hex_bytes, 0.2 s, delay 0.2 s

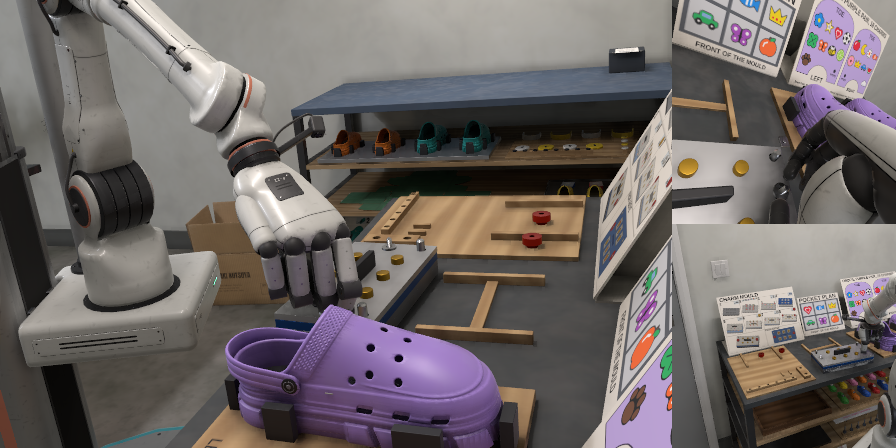R -57 381 809, 4 100 -1, 51 -2 -86, 13, tips 24 42 155, 24 91 157, 9 61 104, -14 58 89, -31 57 82. Base. Camera 1224, -4 31 95, 99 11 0

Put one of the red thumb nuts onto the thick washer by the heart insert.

80780B716800800800E698008008008008008008008008008007F2814800800800800800800
